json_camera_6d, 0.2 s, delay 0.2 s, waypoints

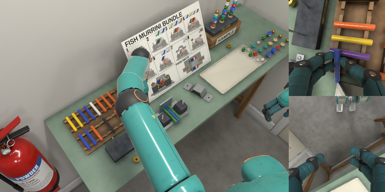R 472 67 886, 0 57 82, -99 9 -6, 50, tips 0 -34 146, 12 33 147, -12 33 147. L -30 52 1055, -7 83 55, -71 -43 56, 7, tips 0 13 145, 12 -12 147, -12 -11 146. Base. Camera 933, 0 -57 -82
{"right": {"position": [0.472, 0.067, 0.886], "rotation": [0.109, 0.818, -0.565, -0.994, 0.091, -0.060], "gripper": 0.050, "thumb": [0.000, -0.034, 0.146], "index": [0.012, 0.033, 0.147], "middle": [-0.012, 0.033, 0.147]}, "left": {"position": [-0.030, 0.052, 1.055], "rotation": [-0.706, 0.350, -0.616, -0.705, -0.431, 0.563], "gripper": 0.007, "thumb": [0.000, 0.013, 0.145], "index": [0.012, -0.012, 0.147], "middle": [-0.012, -0.011, 0.146]}, "base": [0.000, 0.000, 0.000]}

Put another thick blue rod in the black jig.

{"right": {"position": [0.472, 0.066, 0.886], "rotation": [0.109, 0.818, -0.565, -0.994, 0.090, -0.061], "gripper": 0.050, "thumb": [0.000, -0.034, 0.146], "index": [0.012, 0.033, 0.147], "middle": [-0.012, 0.033, 0.147]}, "left": {"position": [-0.028, 0.038, 1.033], "rotation": [-0.706, 0.349, -0.616, -0.705, -0.431, 0.563], "gripper": 0.000, "thumb": [0.000, 0.002, 0.141], "index": [0.012, -0.003, 0.143], "middle": [-0.012, -0.003, 0.143]}, "base": [0.000, 0.000, 0.000]}
